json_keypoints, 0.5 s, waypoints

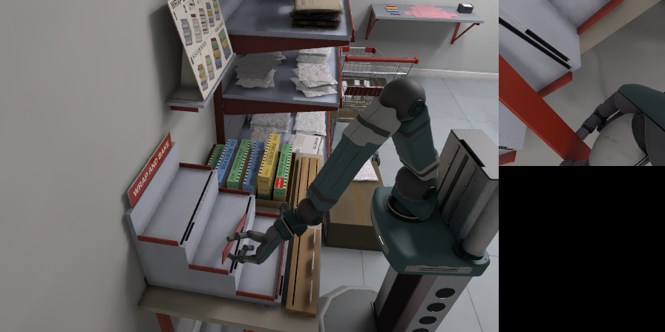R 601 206 1097, 100 5 9, 5 54 -84, 17, tips 15 25 124, 15 69 125, 7 45 63. Base. Camera 521 791 1845, 4 -78 -62, -100 -4 -1
{"arm": {"points": [481.9, 199.7, 1086.7, 600.5, 195.7, 1112.3, 602.2, 215.5, 1081.7], "thumb": [14.8, 25.3, 123.9], "index": [15.1, 68.8, 125.0], "middle": [6.7, 44.7, 62.8]}, "base": [0.0, 0.0, 0.000]}

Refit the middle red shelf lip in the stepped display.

{"arm": {"points": [479.8, 177.0, 1195.6, 591.2, 136.5, 1174.0, 593.0, 154.0, 1161.4], "thumb": [16.2, 40.2, 120.3], "index": [17.4, 55.4, 121.5], "middle": [6.7, 44.7, 62.7]}, "base": [0.1, 0.0, 0.000]}
